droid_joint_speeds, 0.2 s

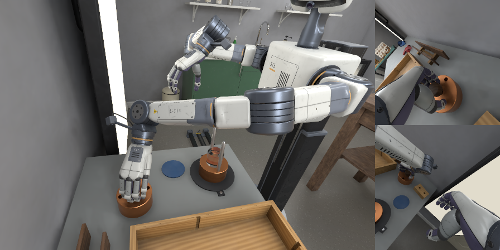R joints 92 25 -70 114 -116 100 -108, 499 -15 271, 1 0 -100, 98 18 1, 71, tips 15 4 124, 21 89 125, 4 90 126, -12 90 122, -28 92 108. L joints 94 19 -114 61 70 -86 115, 701 233 66, 0 0 -100, -36 -93 0, 44, tips 15 -17 124, 21 -76 125, 4 -76 125, -12 -78 122, -27 -79 109. Torso joints 680. Camera 655 618 529, -22 -81 -54, -97 22 7

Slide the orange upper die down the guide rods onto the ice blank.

[0.00, 0.00, 0.00, 0.00, 0.00, 0.00, 0.00, 0.26, 0.000, 0.000, 0.000, 0.000, 0.000, 0.000, 0.000, 0.000, 0.000, 0.000, 0.000, 0.000, 0.000, 0.000, 0.000, 0.00, 0.00, 0.00, 0.00, 0.00, 0.00, 0.00, 0.78, 0.000, -0.045, 0.000, 0.000, 0.047, 0.000, 0.000, 0.042, 0.000, 0.000, 0.047, 0.000, 0.000, 0.051, 0.000, 0.000]
